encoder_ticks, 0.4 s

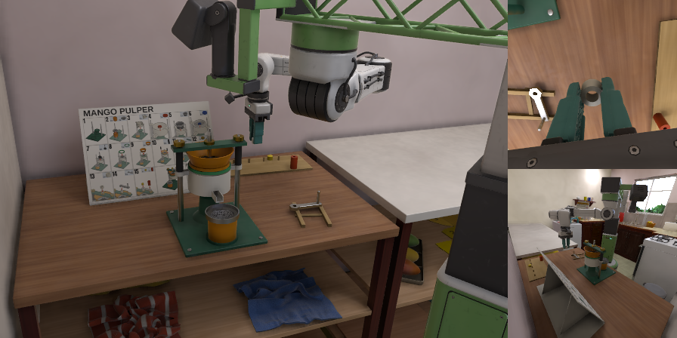R joints 90 87 -92 110 -93 89 -39, 670 -233 196, 0 0 -100, 86 -52 0, 22. Torso joints 408. Base. Camera -175 910 703, 55 -74 -40, -79 -61 4
3068,3040,1000,3294,984,3060,1607,22,408,0,0,2048

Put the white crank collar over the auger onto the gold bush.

2980,3091,1061,3390,1060,3095,1790,0,407,0,0,2048
